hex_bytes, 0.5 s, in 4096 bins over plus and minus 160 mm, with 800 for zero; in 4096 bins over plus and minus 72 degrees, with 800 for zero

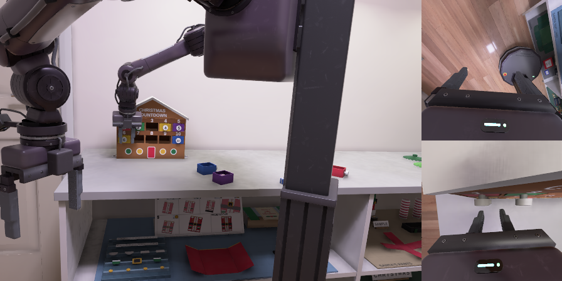R -328 281 1309, -9 95 31, 96 1 28, 35. L -255 240 501, 0 100 0, 38 0 92, 110. Base. Camera 372, 1 20 98, 100 -6 0

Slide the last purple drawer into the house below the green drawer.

55CBC36C98F07685BBA757FC8057FD800800800000800800800
